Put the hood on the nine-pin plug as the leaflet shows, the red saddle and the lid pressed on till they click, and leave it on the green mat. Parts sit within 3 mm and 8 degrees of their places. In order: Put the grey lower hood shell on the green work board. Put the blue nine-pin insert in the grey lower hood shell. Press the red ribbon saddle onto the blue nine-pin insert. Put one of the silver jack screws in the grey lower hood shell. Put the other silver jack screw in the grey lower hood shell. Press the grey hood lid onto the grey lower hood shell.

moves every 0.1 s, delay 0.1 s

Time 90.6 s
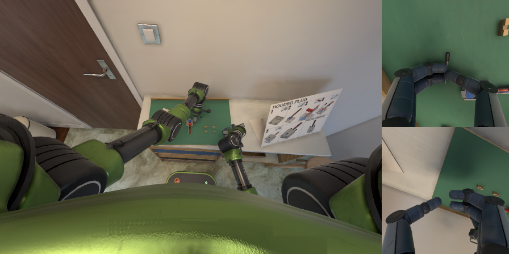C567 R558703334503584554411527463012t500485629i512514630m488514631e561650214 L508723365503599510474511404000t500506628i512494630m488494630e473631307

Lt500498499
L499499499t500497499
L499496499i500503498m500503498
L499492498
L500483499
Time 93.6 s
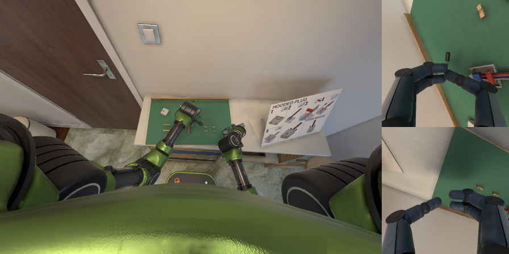C567 R558703334503584554411527463012t500485629i512514630m488514631e561650215 L506708362534571561451569447000t500506628i512494631m488494631e451654264

L489499481514526523500
L490503482512526524500
L492505486506522522500
L494505490501516519500
L496504494497511516500
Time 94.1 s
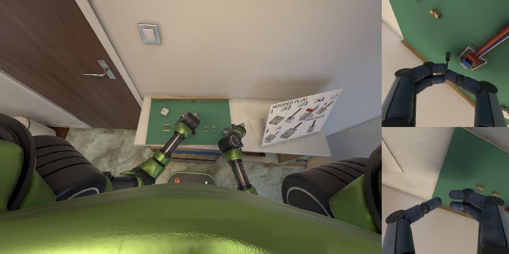C567 R558703335503584554411527463012t500485629i512514630m488514631e561650215 L502709355534572560418554482000t500506629i512494631m488494631e446655255

L498504496495508514500
L499504497493506512500
L499504497493505511500
L499503498492505510500
L499502498492505510500
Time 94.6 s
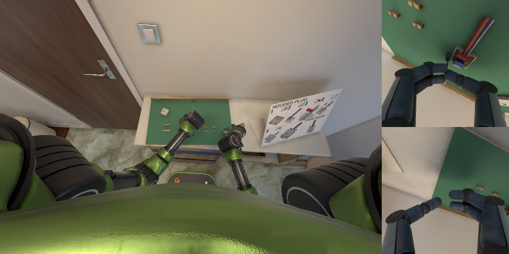C567 R558703334503584554411527463012t500485629i512514630m488514631e561650215 L501711353525583550407535488000t500506629i512494631m488494631e449655259

L499502498492504509500
L500503499492504509500
L500503499492504509500
L500502499491504509500
L500502499491503509500
